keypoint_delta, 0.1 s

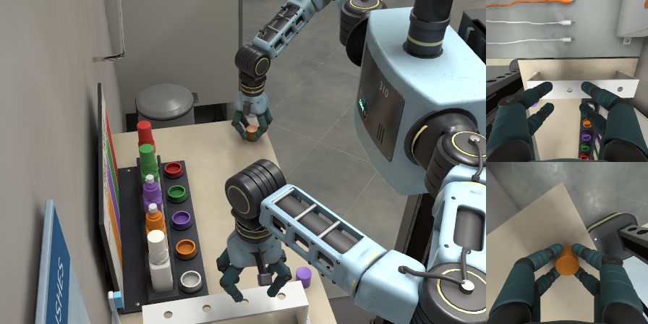R 25 966 1229, 0 100 0, 95 0 -33, 12, tips 19 -13 131, 19 15 131, -19 14 131, -19 -13 131. L 18 788 591, -1 100 0, -99 -1 -17, 40, tips 19 28 131, 19 -28 131, -19 -28 131, -19 28 131. Base. Camera 1789, 0 66 75, 100 0 0

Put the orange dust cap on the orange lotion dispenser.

R500500500511501496489501503t500502499i500498499m500497499r500503499 L500500500504500501495500499t499500500i500500500m500500500r500500500 B500500500
